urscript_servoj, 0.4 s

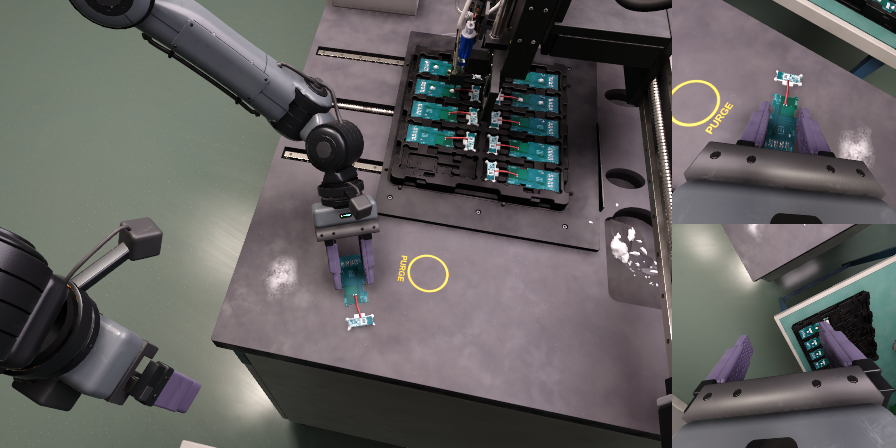R joints 7 -4 -22 104 6 -106 102, 451 -70 1154, 7 9 -99, 99 8 8, 94. L joints 17 -3 43 38 -42 -40 121, 512 212 893, 47 -53 -71, -75 -67 0, 40. Torso joints 743. Base. Camera 675 -65 1620, -28 41 -87, 85 53 -2
servoj([0.1229, -0.0770, -0.3775, 1.8147, 0.1049, -1.8564, 1.7727]) # right
rq_move(0) # right
servoj([0.3028, -0.0523, 0.7479, 0.6628, -0.7417, -0.6929, 2.1136]) # left
rq_move(146) # left
set_torso([0.743])
set_base([0.000, 0.000, 0.0000])

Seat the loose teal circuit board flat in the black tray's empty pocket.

servoj([0.1233, -0.0769, -0.3776, 1.8153, 0.1048, -1.8573, 1.7728]) # right
servoj([0.2677, -0.0926, 0.7478, 0.7858, -0.7700, -0.7459, 2.1651]) # left
rq_move(169) # left
set_base([0.000, 0.000, -0.0002])
